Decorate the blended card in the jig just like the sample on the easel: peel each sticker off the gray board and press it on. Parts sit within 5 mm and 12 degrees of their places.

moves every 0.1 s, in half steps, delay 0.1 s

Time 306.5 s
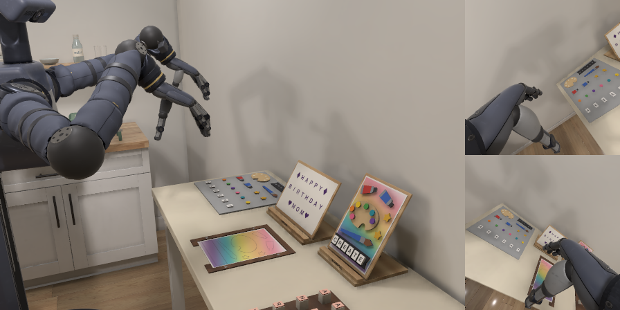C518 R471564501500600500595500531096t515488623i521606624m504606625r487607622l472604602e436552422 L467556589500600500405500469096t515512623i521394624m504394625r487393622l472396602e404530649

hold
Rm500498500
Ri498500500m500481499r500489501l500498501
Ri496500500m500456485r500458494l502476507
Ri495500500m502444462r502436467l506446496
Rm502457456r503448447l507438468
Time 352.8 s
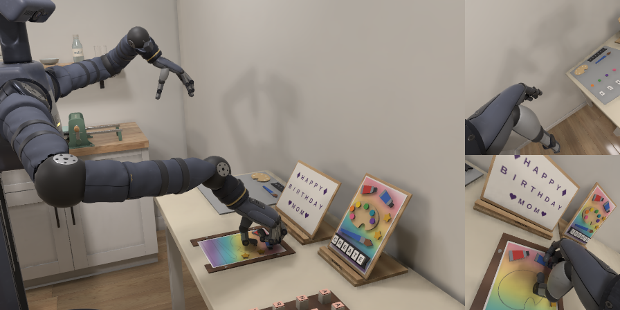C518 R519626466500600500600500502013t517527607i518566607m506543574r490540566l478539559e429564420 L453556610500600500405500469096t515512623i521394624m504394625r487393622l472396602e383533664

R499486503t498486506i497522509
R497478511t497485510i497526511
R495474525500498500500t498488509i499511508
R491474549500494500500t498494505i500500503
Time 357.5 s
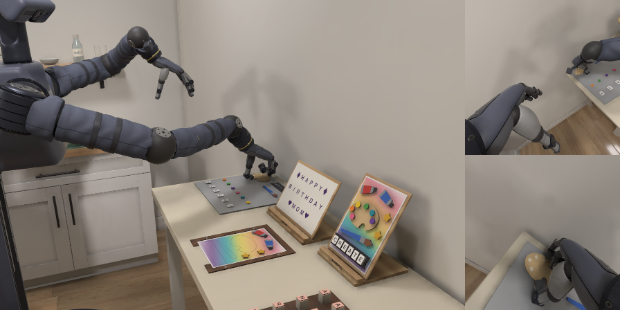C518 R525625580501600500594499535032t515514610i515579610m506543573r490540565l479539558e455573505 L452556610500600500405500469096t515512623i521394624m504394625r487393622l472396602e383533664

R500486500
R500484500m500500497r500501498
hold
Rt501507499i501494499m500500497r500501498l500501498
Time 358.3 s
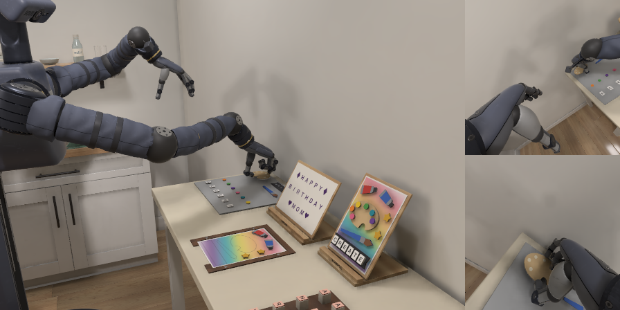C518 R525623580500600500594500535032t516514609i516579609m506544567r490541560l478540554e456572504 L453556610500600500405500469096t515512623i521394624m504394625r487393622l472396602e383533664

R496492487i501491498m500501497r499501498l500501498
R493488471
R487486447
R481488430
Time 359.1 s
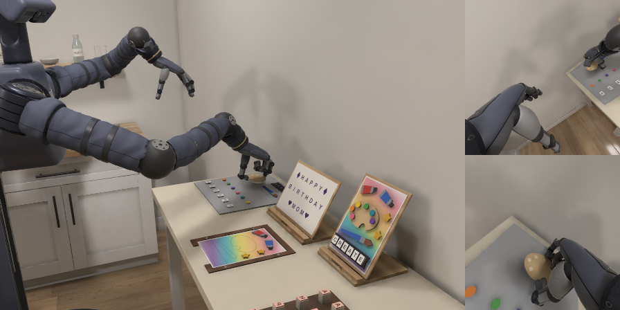C518 R519619560501600500594499535033t516514609i516579609m506545563r490543557l478542552e457575480 L453556610500600500405500469096t515512623i521394624m504394625r487393622l472396602e383533664

R475498399e479502397
R477498398e477494402
R482498399
R484500398
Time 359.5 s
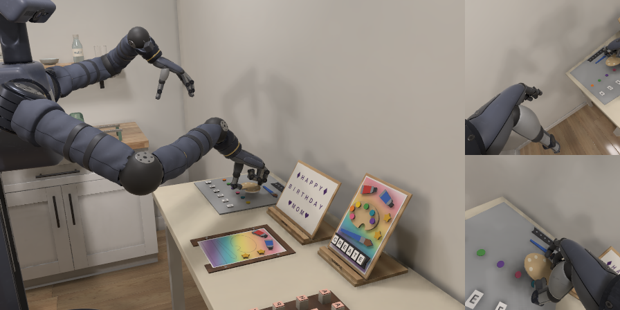C518 R514618538501600500594499535033t516514609i516579609m506545563r490543557l478542552e453576458 L453556610500600500405500469096t515512623i521394624m504394625r487393622l472396602e383533664

R484500398
R485502397
R487502397
R490502398
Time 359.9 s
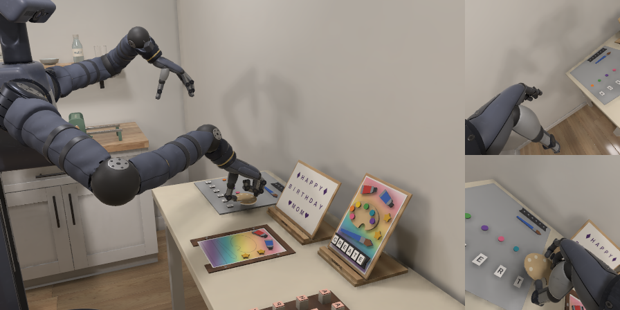C518 R510618516501600500594499535033t516514609i516579609m506545563r490543557l478542552e444573439 L453556610500600500405500469096t515512623i521394624m504394625r487393622l472396602e383533664

R492504397
R494506397
R496506398
R499508399
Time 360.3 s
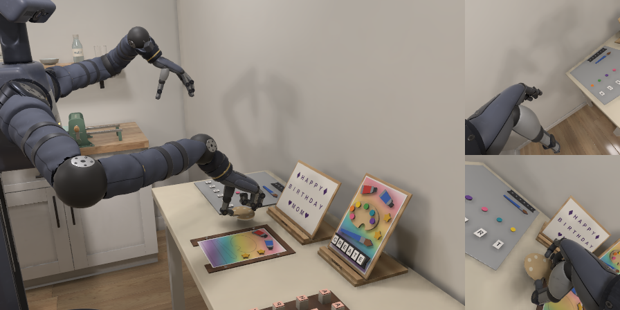C518 R508619494501600500594499535033t516514609i516579609m506545563r490543557l478542552e433566424 L453556610500600500405500469096t515512623i521394624m504394625r487393622l472396602e383533664

R502508409
R502510423
R501512445
R501514466
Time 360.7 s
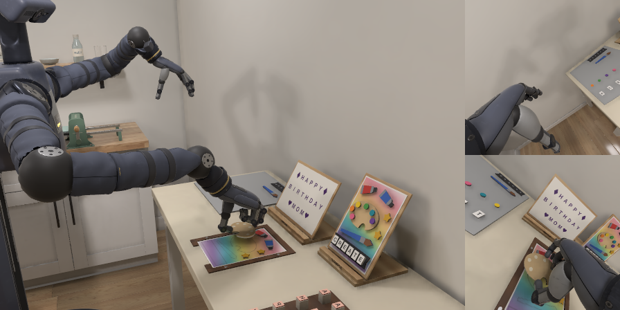C518 R508621475500600500594499535033t516514609i516579609m506545563r490543557l478542552e424559415 L453556610500600500405500469096t515512623i521394624m504394625r487393622l472396602e383533664

R499516485
R500518494
R500514500
R501508502
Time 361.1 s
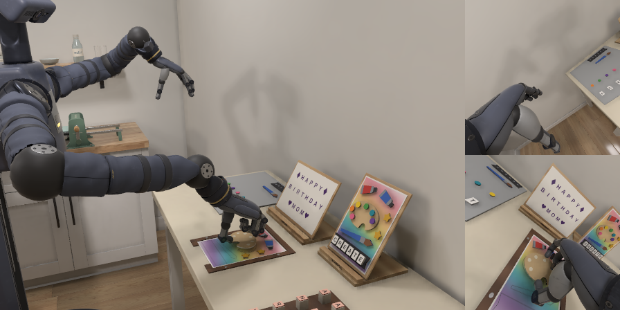C518 R508624470500600500594500535033t516514609i516579609m506545563r490543557l478542552e423558414 L453556610500600500405500469096t515512623i521394624m504394625r487393622l472396602e383533664

hold
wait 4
Rt500505499i501495499
Rt501500500i500499500
R500502500t500498502i500502503
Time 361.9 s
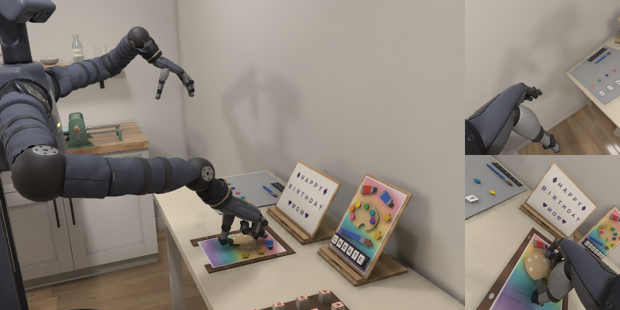C518 R508625470500600500594500535033t516514609i516579609m506545563r490543557l478542552e423559414 L453556610500600500405500469096t515512623i521394624m504394625r487393622l472396602e383533664

Rt499498503i499503504
Ri500503504m500500501
hold
R499498498t500499501
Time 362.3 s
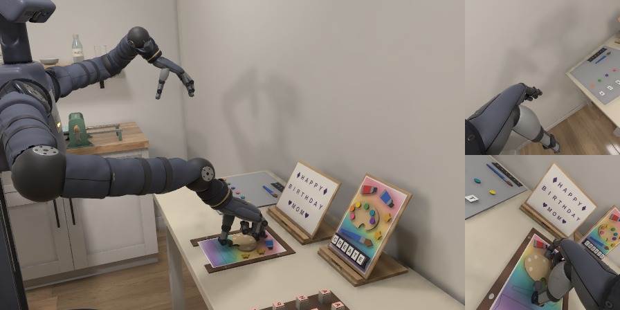C518 R508625471500600500594500535036t515512612i515582613m506545563r490543557l478542552e423559414 L453556610500600500405500469096t515512623i521394624m504394625r487393622l472396602e383533664

R500496500t500499502i500500501
R500492500i499500501
R500490500
R482490491t500500499m500499504r500500503l500500502
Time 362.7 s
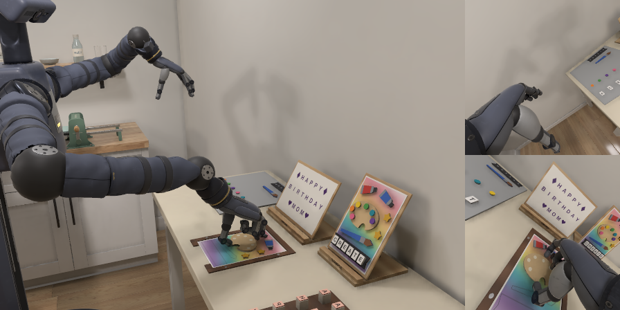C518 R508624470500600500594500535037t515511614i515582614m506545564r490543557l478542552e423559414 L453556610500600500405500469096t515512623i521394624m504394625r487393622l472396602e383533664

R454492475t500500499m500499506r500500504l501498505
R448498471m500500506r500499503l500499503
R471504482m500500505r501497504l501497504
R492508496m500499504r500498504l501498503
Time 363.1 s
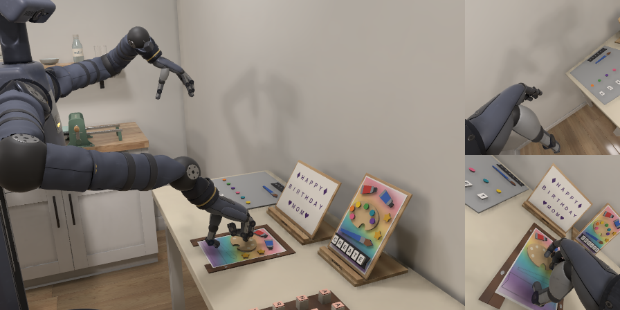C518 R500623466501600500594499535037t515511613i515582614m506544570r490542561l478540555e417553410 L452556610500600500405500469096t515512623i521394624m504394625r487393622l472396602e383533664

R503508501m500499503l501499504
R503508501r500500502l500500502
R500508500m500500501r500500502
R498510501499500503500i501502500
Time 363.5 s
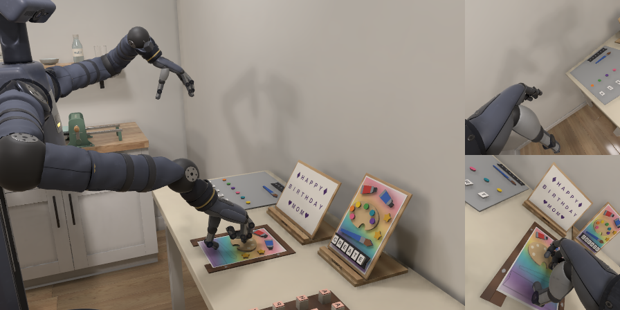C518 R500624466501600500594499535036t515511613i515581614m506543573r490540565l479539559e417552410 L453556610500600500405500469096t515512623i521394624m504394625r487393622l472396602e383533664

R498512501i501503500
R500512500
R498512501
Ri500503502
Ri500504502
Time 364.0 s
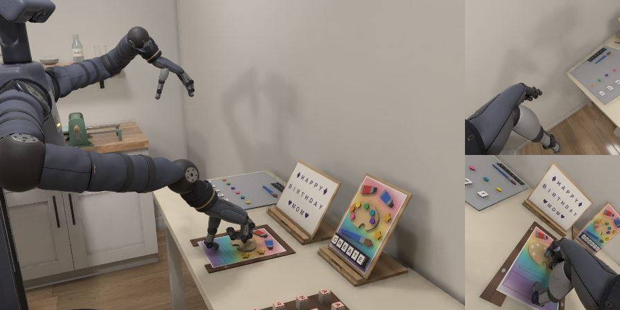C518 R500624466501600500594499535036t515511613i515581612m506543574r490540566l478538559e417552410 L452556610500600500405500469096t515512623i521394624m504394625r487393622l472396602e383533664

hold
R498504501t501508494i501492496l501501501
R498494501t502512493i502489495
R501486508t501511494i501488495
R502478520t501508498i501493498
R503480541t501509500i501490500
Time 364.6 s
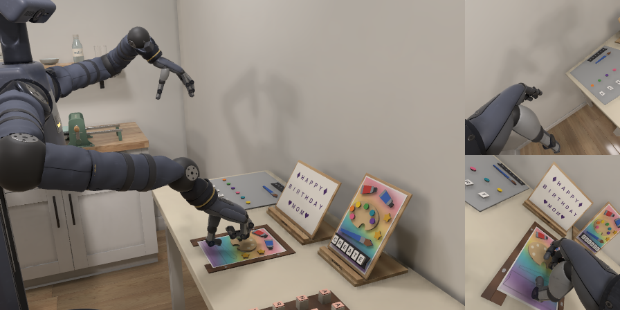C518 R500623466500600500594500535021t517521607i517572608m506543574r490540566l479539560e417552410 L453556610500600500405500469096t515512623i521394624m504394625r487393622l472396602e383533664

R506484563i501495500e530524520
R508490582i501495500e542534531
R510492596t500499500e552542542
R510494602t499497499i500496499m500500499r500500499l500500499
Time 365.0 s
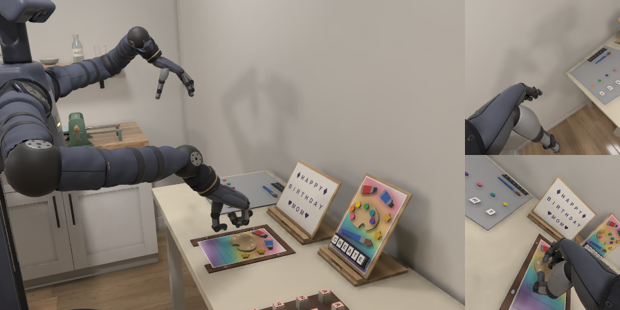C518 R501619479500600500594500535009t517530607i518564608m506543574r490540566l479539560e423557414 L453556610500600500405500469096t515512623i521394624m504394625r487393622l472396602e383533664

R511494606t500501500i500498500m500500501r500500501l500499500
R515496604t500503500r500500501
R519496603t501504500m500500501r500500501
R523498602t500501499i500498499
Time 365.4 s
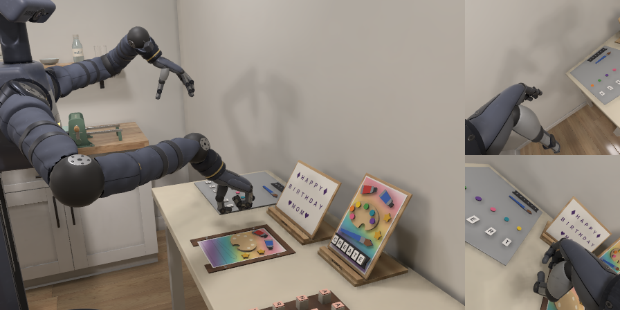C518 R504618501500600500594500535008t517530607i518562608m506543574r490540566l479539560e435567426 L453556610500600500405500469096t515512623i521394624m504394625r487393622l472396602e383533664

R527500601t501503498i501495498m500500498r500500498l500501498
R532502599t500500499i500499500m500501500r500500499l500501500
R539502594t500503499i500497499m500500499r500500498l500501499
R550504589t499500501i499502501m500500501r500500501l500500501e541508592
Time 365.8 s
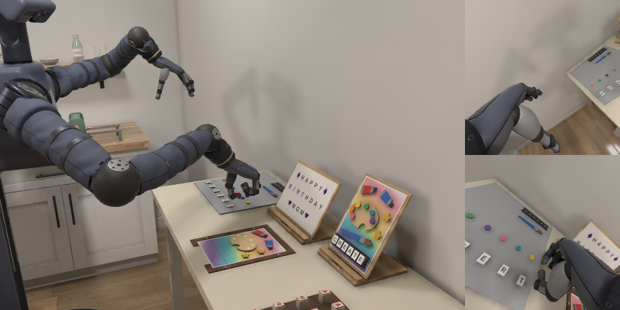C518 R510618522499600500594501535003t518533605i519559607m506543573r490540565l479539559e446575444 L453556610500600500405500469096t515512623i521394624m504394625r487393622l472396602e383533664

R559506584e537500595
R562510572t500499501e530498591
R559512559e522496581
R551514540
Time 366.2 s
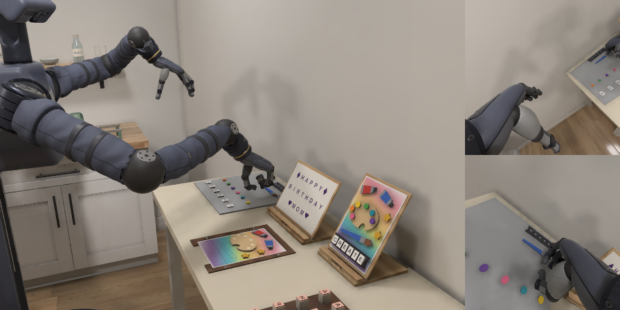C518 R522620540499600499594501535004t517533606i518561607m506543574r490540566l478539560e455576464 L453556610500600500405500469096t515512623i521394624m504394625r487393622l472396602e383533664

R537516522
R520518510
R508520504
R502518499
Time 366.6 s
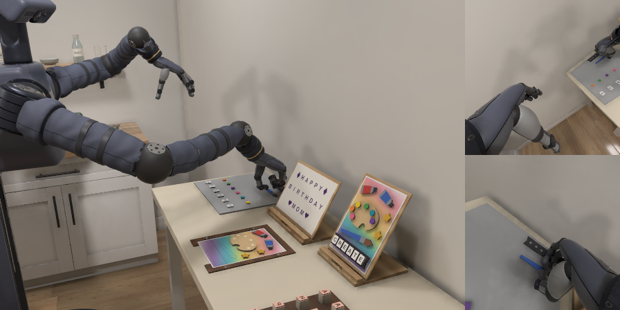C518 R531623546499600500594501535004t517533606i518561608m506543574r490540566l478539560e457575475 L453556610500600500405500469096t515512623i521394624m504394625r487393622l472396602e383533664

R499510498
hold
hold
hold
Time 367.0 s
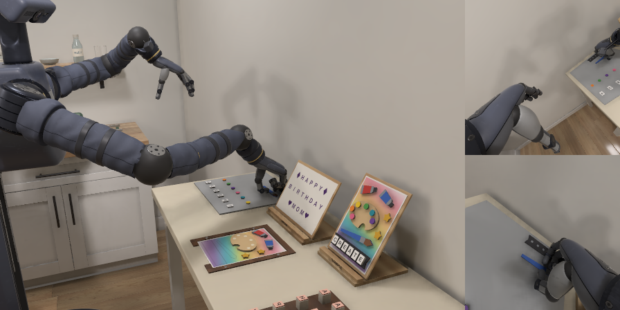C518 R531625546500600500594500535004t517533606i518561608m506543574r490540566l478539560e457576475 L453556610500600500405500469096t515512623i521394624m504394625r487393622l472396602e383533664

hold
Rt500505500i500495500
hold
Ri501495500
Rt500498500i501495500
Rt500498500i500499500
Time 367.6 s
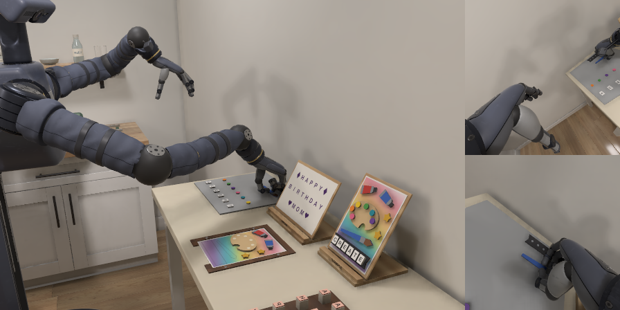C518 R531625546500600500594500535000t517536607i519557608m506543574r490540566l478539560e456576475 L453556610500600500405500469096t515512623i521394624m504394625r487393622l472396602e383534664

Rt500501498i500498498m500500499r500500499l501500499
Rt501504497i501496497m500500497r500500497l501500497
Rt501507497i501494497
Rm500500497r500500497
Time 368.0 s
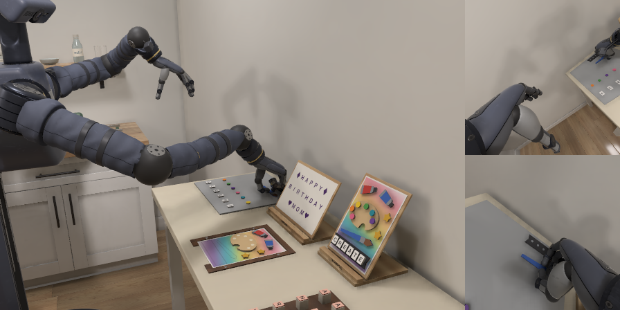C518 R531625546500600500594500535000t518534606i519556607m506543572r490540564l479539558e457576475 L453556610500600500405500469096t515512623i521394624m504394625r487393622l472396602e383534664

Rm500500497r500500497l501500497
R500496500m500500497
R500488500m500500497r500500497
R494480496m500500497r500500497l500500498
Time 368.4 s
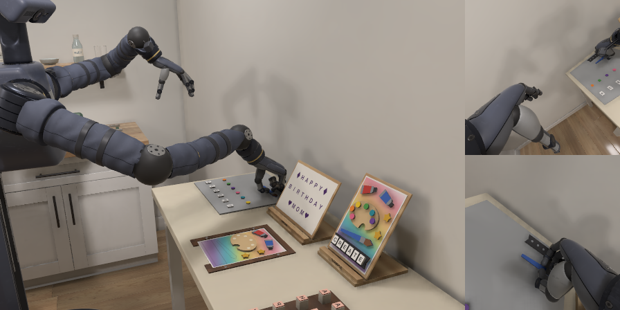C518 R531625546500600500594500535000t517535606i519556608m506543569r490540561l479539555e457576475 L453556610500600500405500469096t515512623i521394624m504394625r487393622l472396602e383534664

R484478489
R467482475500498500500m500500497r500501497l500500498
R449486460
R441488441500496500500
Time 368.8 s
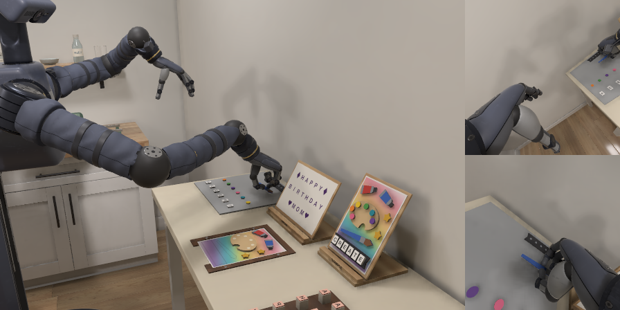C518 R526621543500600500593500536000t517535606i519556608m506544565r490540558l479539553e456576470 L453556610500600500405500469096t515512623i521394624m504394625r487393622l472396602e383533664

R436490426501496502500m500501498r499501499l500501499e470496402
R440492412501496502500e464488396
R446496406501496502500e458484398
R455498401501496502500m500501499r500502499l500501499
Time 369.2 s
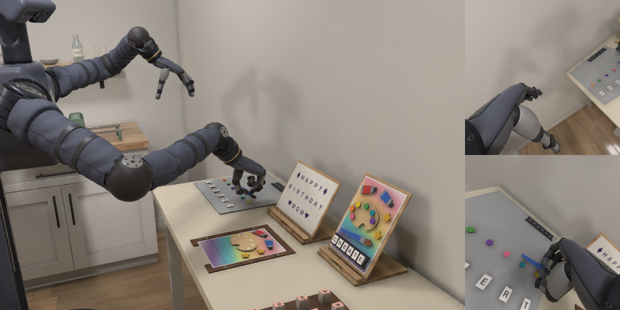C518 R513619526500600500592500538001t517535606i519556608m506544563r490541557l478540552e450575450 L453556610500600500405500469096t515512623i521394624m504394625r487393622l472396602e383533664

R463498399501496502500
R470500396500496500500
R474502395498496501500
R478502394499496503500
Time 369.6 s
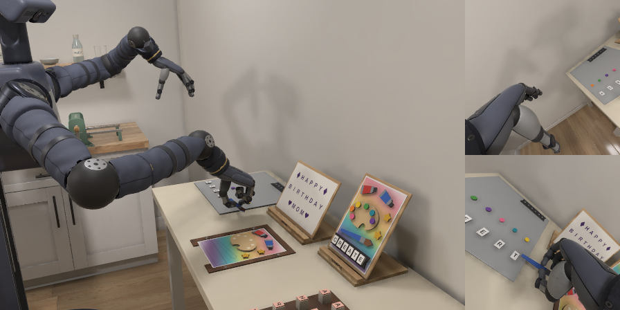C518 R505619505500600500591500541001t517535606i519556608m506545562r490543556l478541551e438570430 L453556610500600500405500469096t515512623i521394624m504394625r487393622l472396602e383533664

R484502394501496502500
R486506393500496500500
R488508392500496500500
R490508400500496500500
